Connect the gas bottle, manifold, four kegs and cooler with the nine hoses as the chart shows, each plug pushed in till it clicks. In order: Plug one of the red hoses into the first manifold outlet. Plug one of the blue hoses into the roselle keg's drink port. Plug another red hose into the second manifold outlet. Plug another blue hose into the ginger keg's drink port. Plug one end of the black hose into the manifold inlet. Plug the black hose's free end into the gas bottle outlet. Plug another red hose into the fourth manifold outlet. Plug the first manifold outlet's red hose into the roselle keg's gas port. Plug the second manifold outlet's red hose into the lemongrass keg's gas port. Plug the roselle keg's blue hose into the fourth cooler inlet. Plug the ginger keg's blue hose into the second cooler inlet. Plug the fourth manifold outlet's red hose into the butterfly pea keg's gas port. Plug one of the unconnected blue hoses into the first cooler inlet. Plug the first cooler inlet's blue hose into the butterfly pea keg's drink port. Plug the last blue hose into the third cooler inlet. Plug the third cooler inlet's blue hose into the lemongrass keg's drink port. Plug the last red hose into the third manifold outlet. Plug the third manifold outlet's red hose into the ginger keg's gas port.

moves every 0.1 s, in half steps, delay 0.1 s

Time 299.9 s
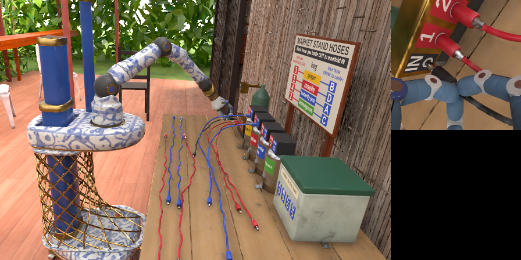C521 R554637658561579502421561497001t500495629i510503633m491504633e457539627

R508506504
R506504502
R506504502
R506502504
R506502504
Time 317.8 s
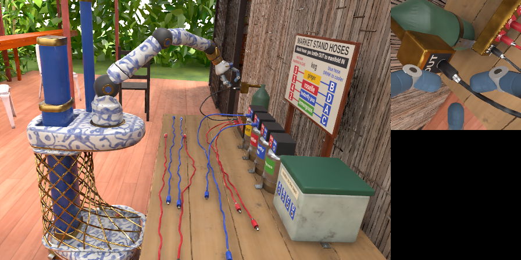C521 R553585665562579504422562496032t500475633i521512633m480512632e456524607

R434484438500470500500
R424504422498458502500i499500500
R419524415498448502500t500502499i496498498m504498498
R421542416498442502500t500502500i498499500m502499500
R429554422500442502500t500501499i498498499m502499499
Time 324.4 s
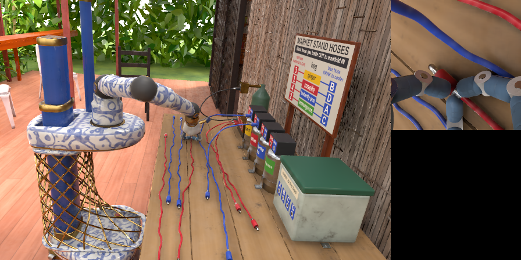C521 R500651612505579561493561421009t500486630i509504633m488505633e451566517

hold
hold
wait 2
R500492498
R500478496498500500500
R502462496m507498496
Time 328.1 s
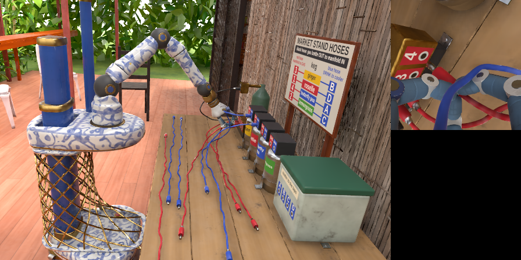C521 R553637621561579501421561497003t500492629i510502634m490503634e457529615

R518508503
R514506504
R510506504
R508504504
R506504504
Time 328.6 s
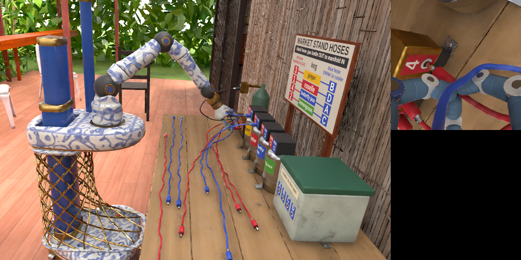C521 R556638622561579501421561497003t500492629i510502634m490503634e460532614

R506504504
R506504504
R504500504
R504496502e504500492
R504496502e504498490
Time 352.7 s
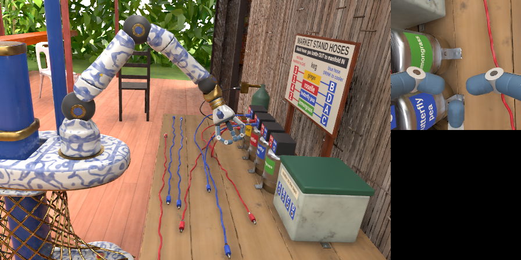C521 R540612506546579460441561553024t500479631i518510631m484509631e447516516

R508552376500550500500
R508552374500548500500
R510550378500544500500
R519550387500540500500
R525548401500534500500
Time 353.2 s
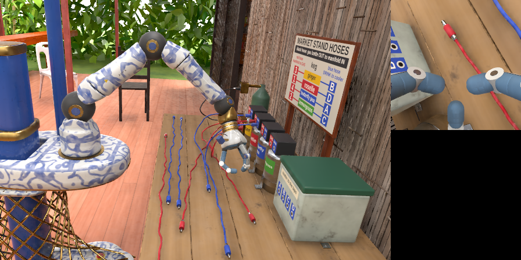C521 R542627470521579443472561574025t500479632i518511632m482510632e464532508

R528552427498528500500
R527556453498520498500
R517552477500510498500
R508544492
R502524500
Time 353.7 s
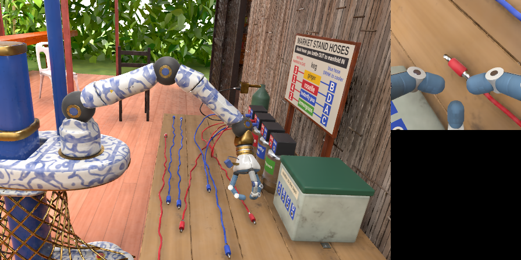C521 R547640456509579440487561578025t500479632i518511632m482510632e473546502

R500508502
hold
hold
R504508486498500500500
R507518474498502500500t500503499i497498498m503498498
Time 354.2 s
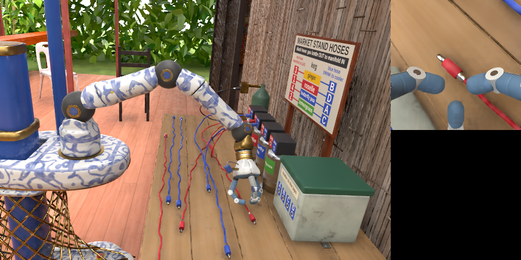C521 R548643455510579440487561578025t500479632i518511632m482510632e474549502

R507528474t500501500i501500500m500500501
R505532482t500502499i498498499m503499499
R502528492t500500501i501500501m499501501
R500520496t500502501i499499501m502499501
R498510498t500504501i497498501m503498501
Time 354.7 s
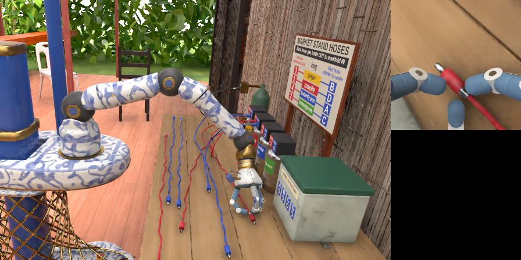C521 R549650451509579439488562578022t500481632i517509632m484510632e477555500

Rt500505500i496499501
R498506498t500505500i496499501m505498500
Rt500499500i495499501m505498500
R500508500i495498500m505497500
Ri495498500m500500499
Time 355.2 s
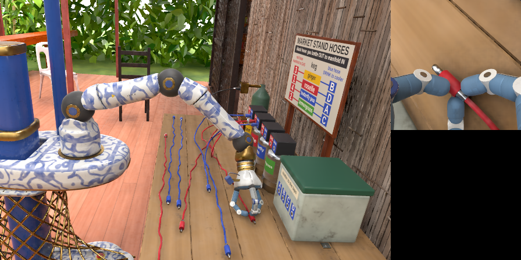C521 R549651450510579439488562578013t500484633i513507633m488507633e477555500

Rt500501499i497500498m502499498
Rt500505498i494500496m506499496
Rm506498497
Rt500504499
Ri495499497
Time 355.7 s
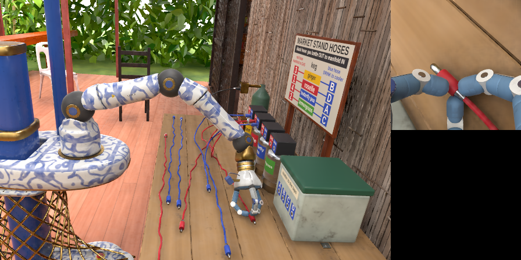C521 R549651451510579439488562578011t500484631i512505633m488506633e477555500

hold
R500504500
R500492502
R500478506
R498460510t500502499i494498496m506497496
R494446514500498500500t500502499i493497496m506497496e485460516
R489434522500486500500m507497496e471434521
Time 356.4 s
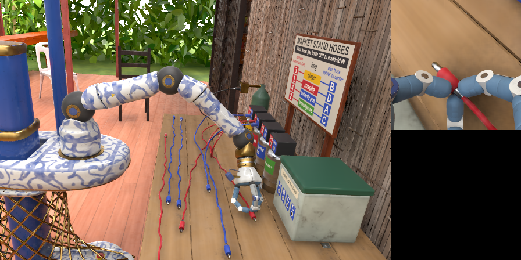C521 R549647452510579439488562578009t500486631i511505632m489505632e476552500

R481426533498470500500t500503499i492497495m508497495
R471422545498456500500i491497494m509497494
R468426557500446500500m510497494
R472434565500442502500t500504498i489496493m511496493
R480442567500442502500t500505497i489495492m511495492
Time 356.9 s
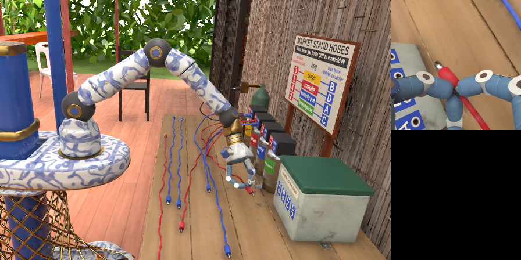C521 R544628462528578444465563570007t500488630i511505633m490504633e462529506

R488446566500442502500i488495491m512495491
R492446564500442500500t500505498i487494491m513495491
R494448564500442500500
R496448566500442502500
R498446568500442502500t500502500i487495491m513495491
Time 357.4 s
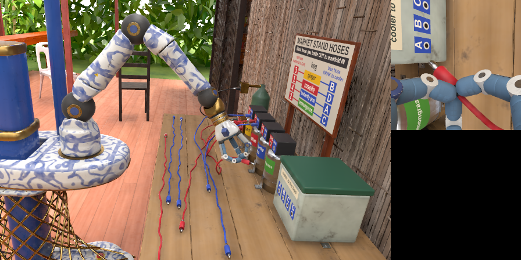C521 R541612482554578469432563538003t500492628i510503633m490503633e442511503

R504446568502442500500
R520450567502444500500t500503500
R536460561502450500500
R547488541502466500500
R551514520502482500500
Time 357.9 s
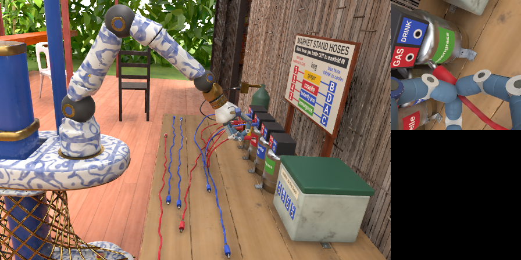C521 R546600500562578498422562501003t500492628i510503633m490503633e439510489

R544526509502492500500
R532524503
hold
R504504500
R500500500
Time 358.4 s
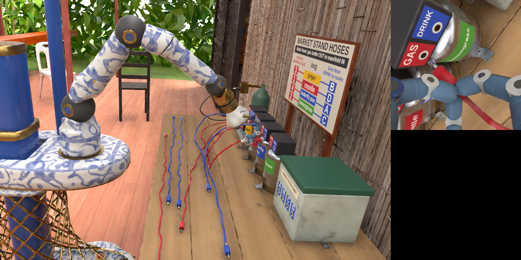C521 R554605502562579502422562497003t500492628i510503633m490503633e446515487

hold
R502500500
R510504504
R520510507
R522512509
R518510507
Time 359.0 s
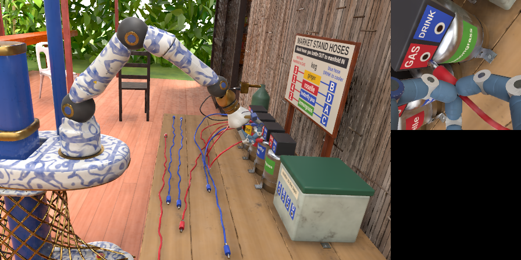C521 R557606503562579502421562497003t500492628i510503633m490503633e449518487

R512508506
R510508504
R508506504
R506504504
R506502504
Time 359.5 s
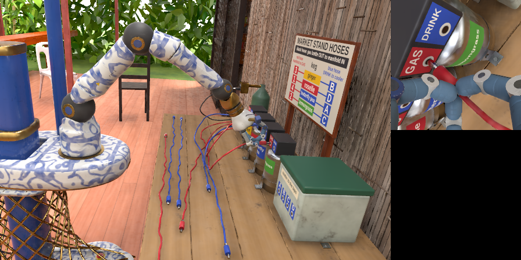C521 R560608504562579502421562497003t500492628i510503633m490503633e452520488

R506502504
R504500500
R504498496
hold
Ri486495490m514495490
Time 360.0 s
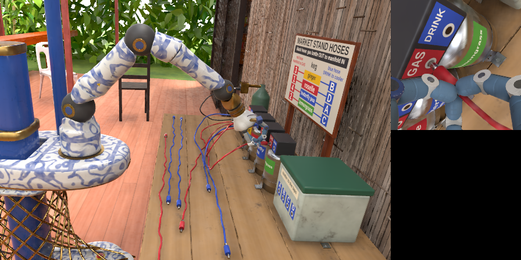C521 R561609504562579502421562497003t500492628i510503633m490503633e453521488

hold
hold
hold
R506498500
R510496500
R516496500
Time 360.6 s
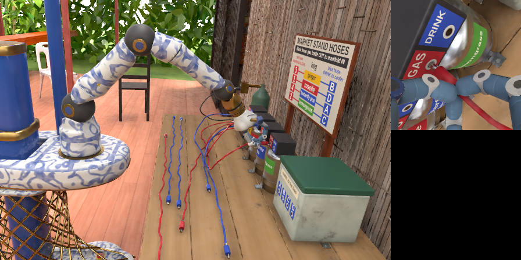C521 R562609504562579502421562497002t500493628i510503634m490503634e453521487

R518498499
R520502499
R520500499
R522500499t500502499
R524500499
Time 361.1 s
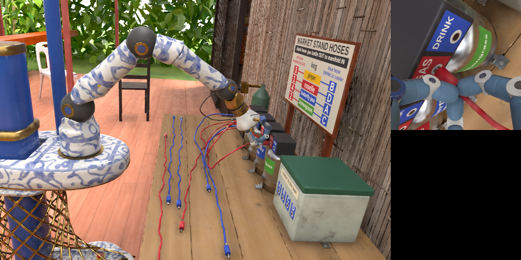C521 R564608505561579502421561497003t500494628i510505634m490505634e455523487

R522500499
Rt500501500i486492490m515492490
R516500498
hold
hold
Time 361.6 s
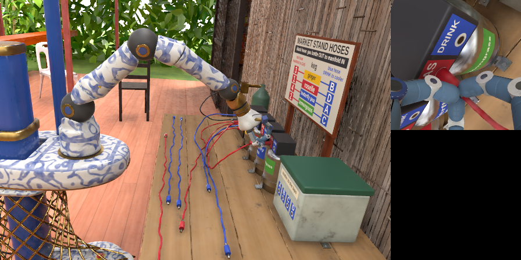C521 R566608505561579502421562497003t500495628i510506634m490506634e456524487

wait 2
R504502500500500500500
hold
Rt500501499i485492489
Rm515492489
hold
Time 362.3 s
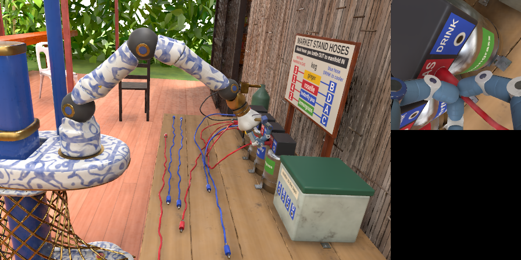C521 R565608505561579502421561497002t500494628i510505634m490505634e456524487

Rt500501500i486493490m514492490
R504502498t500495502i493497494m507497494
R502502498t500486505i504503498m496503498
R500500498t500483505i511507499m490507499
R496500500t500483504i512508499m489508499
R494500500i509506501
R494498500t500492501i504502500m496502500
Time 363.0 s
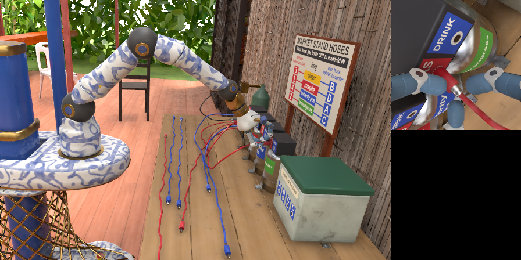C521 R564608505562579502421562497030t500477632i520512632m480512632e455523487

R494500498t500495502
R494498498t500497501
R492494500t500501500
R492486500t500503499
R488470498
